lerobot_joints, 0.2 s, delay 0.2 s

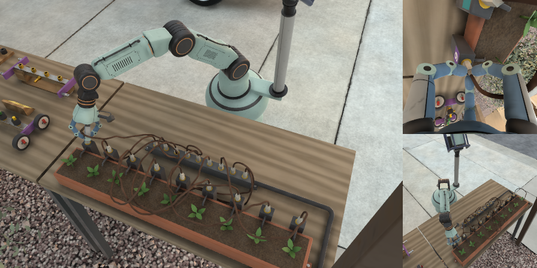R joints 33 31 57 15 61 -22, 597 -333 972, 36 -9 -93, 90 -23 37, 10, tips 0 -14 131, 11 6 132, -11 6 132. Torso joints 123. Base. Camera 1096 414 1908, -57 -30 -77, -43 90 -3
{"j1.pos": 32.9, "j2.pos": 31.4, "j3.pos": 57.3, "j4.pos": 14.6, "j5.pos": 61.1, "j6.pos": -21.7, "grip.pos": 7, "thumb_x.pos": 0.0, "thumb_y.pos": -13.9, "thumb_z.pos": 130.8, "index_x.pos": 10.7, "index_y.pos": 5.8, "index_z.pos": 131.9, "middle_x.pos": -11.3, "middle_y.pos": 6.0, "middle_z.pos": 132.0, "t1.pos": 122.6, "forward.pos": 0.0, "left.pos": 0.0, "turn_left.pos": 0.0}

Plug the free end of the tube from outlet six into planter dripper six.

{"j1.pos": 33.2, "j2.pos": 29.8, "j3.pos": 58.9, "j4.pos": 14.7, "j5.pos": 61.1, "j6.pos": -22.0, "grip.pos": 18, "thumb_x.pos": 0.0, "thumb_y.pos": -19.7, "thumb_z.pos": 132.8, "index_x.pos": 19.2, "index_y.pos": 10.8, "index_z.pos": 132.3, "middle_x.pos": -16.7, "middle_y.pos": 9.9, "middle_z.pos": 132.7, "t1.pos": 122.9, "forward.pos": 0.0, "left.pos": 0.1, "turn_left.pos": 0.0}
